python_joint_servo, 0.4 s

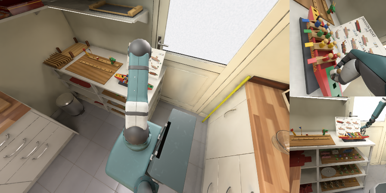R joints 68 45 109 -12 -16, 274 -524 910, -15 -9 -99, 57 -82 -1, 7, tips 15 31 124, 15 60 126, 6 45 63. Torso joints 730. Base. Head -65 55. Camera -30 107 1670, 24 -52 -82, -91 -42 0
arm.servo_j([1.192, 0.793, 1.907, -0.209, -0.285])
arm.gripper.move(0.007)
arm.move_thumb(0.015, 0.031, 0.124)
arm.move_index(0.015, 0.060, 0.126)
arm.move_middle(0.006, 0.045, 0.063)
torso.move(0.730)
base.move(0.000, 0.000, 0.000)
head.move(-1.134, 0.961)

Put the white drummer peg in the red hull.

arm.servo_j([1.192, 0.803, 1.905, -0.218, -0.286])
arm.gripper.move(0.009)
arm.move_thumb(0.015, 0.029, 0.124)
arm.move_index(0.015, 0.062, 0.126)
